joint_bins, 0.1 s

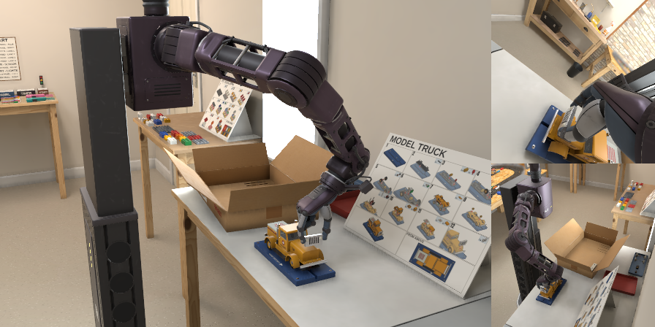R joints 76 68 -122 90 102 -79 -158, 280 -388 104, 0 0 -100, -100 9 0, 26, tips 13 11 105, 13 63 106, 5 38 53, -9 35 47, -18 35 43. Torso joints 806. Base. Camera -269 -1260 575, 39 88 -28, 91 -41 -1

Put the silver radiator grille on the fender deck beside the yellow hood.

126 124 125 125 128 133 125 35 128 128 128 128 128 128 128 128 128 128 128 128 128 128 128 128 128 128 128
